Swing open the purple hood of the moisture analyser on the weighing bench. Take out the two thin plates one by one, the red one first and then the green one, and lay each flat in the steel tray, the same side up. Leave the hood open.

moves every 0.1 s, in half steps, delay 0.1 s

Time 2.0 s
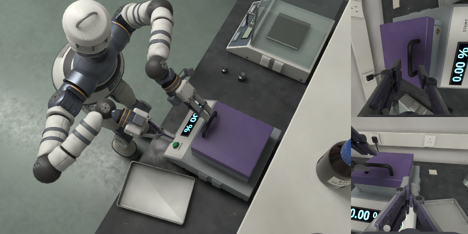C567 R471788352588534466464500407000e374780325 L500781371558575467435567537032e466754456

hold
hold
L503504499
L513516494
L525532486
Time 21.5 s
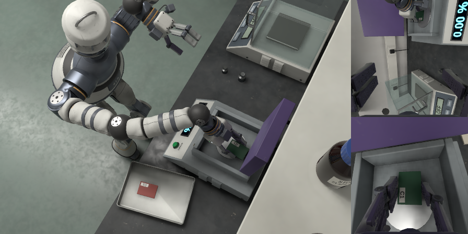C567 R528812351553582479445515418048e432782360 L491759421575551458455586525120e475753502

R461416512
R449426503499498502500
R432450477501492503500e447480440
R415474455502486501500e427500408
R406494438502484501500
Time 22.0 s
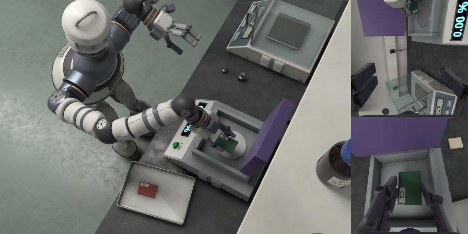C567 R517796351554582479447514416048e424773354 L491759421575551458455586525120e476753502

R404502433501484503500
R403510435501484503500
R405516436501484503500e410530434
R406528438501486503500
R409540442501488503500
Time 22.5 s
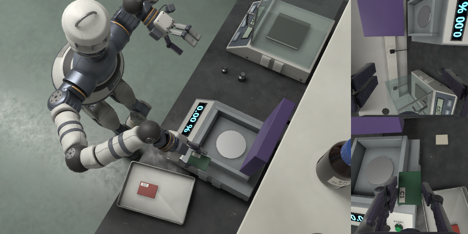C567 R491797334557581488460514409048e400778332 L491759421575551458455586525120e476753502

R412550445501488503500
R416558447501488503500
R415564449501490503500
R422568453501490503500e414550485
R440576461501492503500e428548491
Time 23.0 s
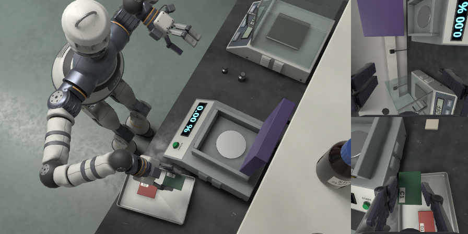C567 R471809322557582493468514406048e376788323 L491759421575551458455586525120e476753502

R461586469501494503500e450544495
R487588480e473530498
R503584488e486526498
R508554497
hold
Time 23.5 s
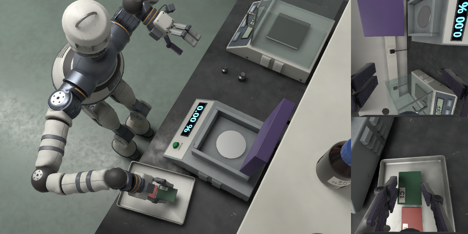C567 R463831315557582496472515405048e365798321 L491759421575551458455586525120e475753502

R500502500
hold
R500500500
R500510500
R500528500
R500540500
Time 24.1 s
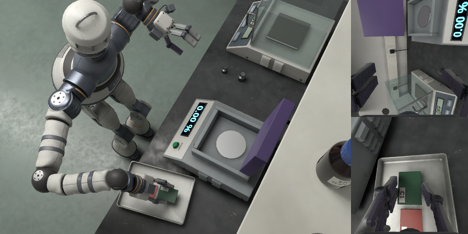C567 R464833315557582496472514405048e365799321 L491759421575551458455586525120e476753502

R500534500
R500522500
hold
hold
hold
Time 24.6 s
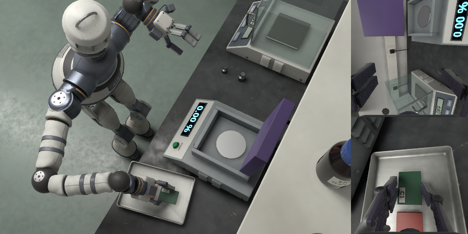C567 R464840315557582496472515405048e364801321 L491759421575551458455586525120e476753502

R500502500500500500515
hold
hold
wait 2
R500500500
R493478501
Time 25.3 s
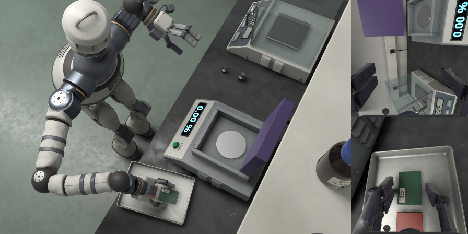C567 R464840315557582496472515405063e364801321 L491759421575551458455586525120e476753502

R483438504
R470406510500500500540
R458400513500500500540
R446406517500500500540
R436412520500500500540
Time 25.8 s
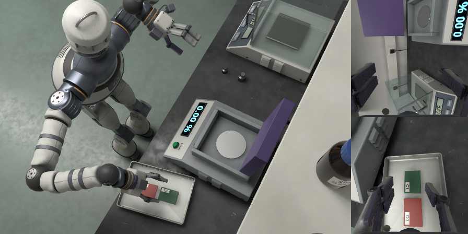C567 R458824316557582496472514405063e361797322 L491759421575551458455586525120e476753502

R432414520500500500540
R430416519501500503540
R444434516501498503530
R473466508
R495492502
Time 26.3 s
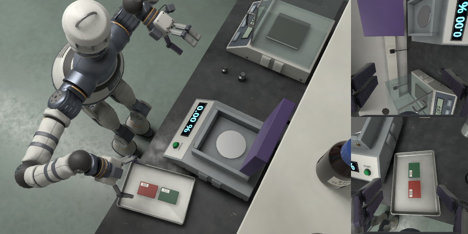C567 R441803321557582496472514405103e352794324 L491759421575551458455586525120e476753502

hold
hold
hold
R500500500
hold
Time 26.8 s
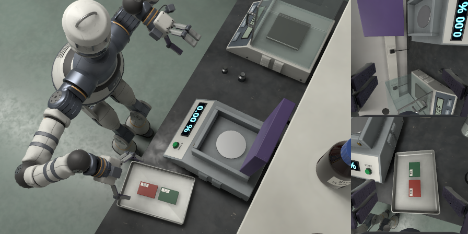C567 R441802321557582496473514405119e353793324 L491759421575551458455586525120e476753502

hold
hold
hold
hold
hold
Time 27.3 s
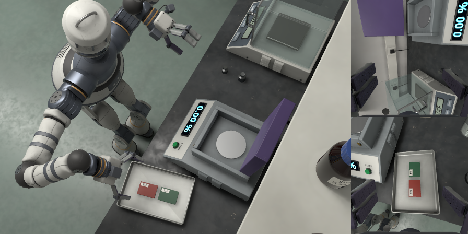C567 R441802321557582496473514405119e353793324 L491759421575551458455586525120e476753502

done
